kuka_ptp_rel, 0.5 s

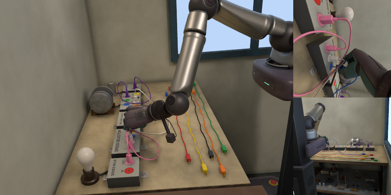R joints -6 67 29 86 59 -66 -99, 667 112 84, 26 -70 -66, 96 24 13, 1, tips 15 36 124, 17 59 126, 7 45 62, -10 43 56, -22 42 51. Torso joints 716. Base. Camera 600 985 580, 0 -92 -40, -100 3 -8

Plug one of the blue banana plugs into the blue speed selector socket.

PTP_REL {A1 -0.21, A2 0.72, A3 -0.25, A4 -0.39, A5 -0.34, A6 -0.02, A7 0.42}
GRIP(0.0)
